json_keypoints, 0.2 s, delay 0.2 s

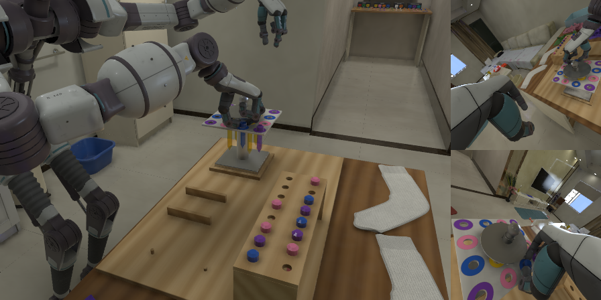R 736 98 177, 5 3 -100, 77 63 6, 8, tips 24 37 133, 27 75 136, 9 55 78. L 672 483 346, 1 0 -100, -91 42 -1, 17, tips 22 -32 153, 23 -85 155, 9 -54 93. Base. Camera 1095 -751 571, -39 80 -45, 90 44 -1
{"right": {"points": [729.4, 94.7, 296.4, 725.0, 89.0, 175.8, 746.3, 106.5, 177.4], "thumb": [23.6, 37.3, 133.4], "index": [26.5, 75.2, 136.0], "middle": [8.8, 55.4, 78.5]}, "left": {"points": [671.4, 482.7, 466.4, 655.1, 490.6, 346.3, 689.1, 474.9, 346.5], "thumb": [21.6, -31.8, 153.3], "index": [22.7, -85.0, 155.3], "middle": [8.8, -54.2, 92.5]}, "base": [0.0, 0.0, 0.000]}

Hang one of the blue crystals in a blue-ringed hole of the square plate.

{"right": {"points": [735.5, 91.2, 324.8, 728.6, 83.9, 204.1, 755.0, 104.0, 206.0], "thumb": [24.0, 31.8, 133.4], "index": [25.5, 81.1, 134.9], "middle": [8.8, 55.4, 79.5]}, "left": {"points": [671.6, 482.8, 466.3, 655.7, 490.5, 346.2, 689.0, 475.0, 346.4], "thumb": [21.7, -31.9, 153.3], "index": [22.7, -84.9, 155.2], "middle": [8.8, -54.3, 92.7]}, "base": [0.1, 0.0, 0.000]}
